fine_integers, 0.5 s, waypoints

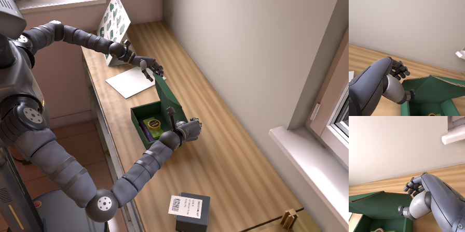R 637 -160 1011, 14 84 -53, 99 -17 0, 39, tips 15 19 124, 21 74 126, 4 74 125, -13 74 122, -28 77 109. L 624 165 1012, 21 -82 -53, -97 -25 0, 39, tips 15 -20 124, 21 -74 125, 4 -74 125, -12 -74 121, -28 -76 109. Base. Camera 208 -1020 1945, 29 67 -69, 93 -37 4
63692,-15976,101113,-17607,-14901,-9789,3939,1487,1948,12445,2124,7387,12576,369,7387,12529,-1261,7397,12191,-2766,7655,10943,62427,16490,101165,18383,-14241,10191,3896,1543,-2006,12417,2061,-7377,12495,395,-7427,12509,-1242,-7449,12148,-2753,-7644,10933,0,0,0

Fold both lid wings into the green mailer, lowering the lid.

64576,-15490,101171,-17489,-14940,-9710,1940,1497,2882,12445,2123,6060,12582,372,6382,12531,-1261,6220,12193,-2762,6757,10943,62885,16597,101155,18455,-14175,10235,2444,1534,-2679,12416,2059,-6684,12496,398,-6447,12511,-1241,-6464,12147,-2763,-6718,10934,0,0,-2
